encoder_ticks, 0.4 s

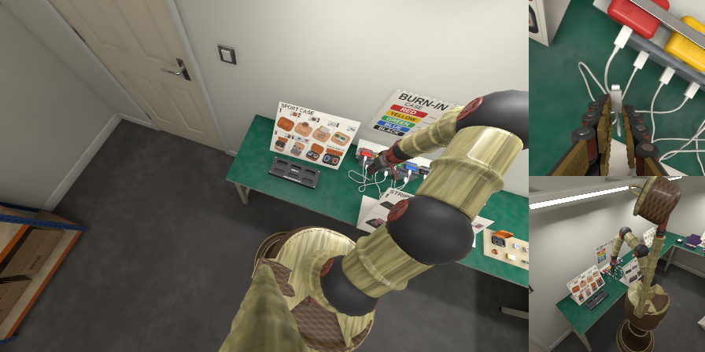R joints 17 37 27 94 1 14 -50, 590 -166 150, 12 -3 -99, 53 -84 9, 11. Torso joints 427. Base. Camera 32 208 1093, 33 13 -93, 35 -94 0
2238,2468,2357,3123,2055,2209,1483,11,427,0,0,2048

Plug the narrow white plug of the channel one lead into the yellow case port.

2264,2539,2301,3011,2045,2373,1774,0,427,0,0,2048
